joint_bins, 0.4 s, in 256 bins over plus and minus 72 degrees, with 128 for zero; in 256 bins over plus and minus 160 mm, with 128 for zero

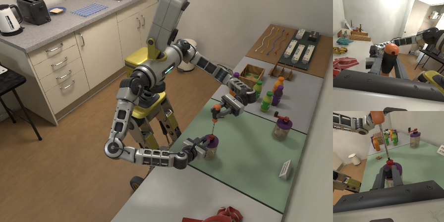R joints 26 57 -40 100 -45 55 -84, 420 -139 161, 11 96 -24, 99 -11 0, 20. L joints 61 16 -53 75 -44 73 -72, 430 -84 315, -44 -90 -6, -90 44 0, 33. Torso joints 395. Base. Camera 701 -888 1079, -41 61 -68, 83 56 0

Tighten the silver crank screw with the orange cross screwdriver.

128 128 128 128 128 128 128 45 138 112 126 95 134 160 117 0 128 128 128 128
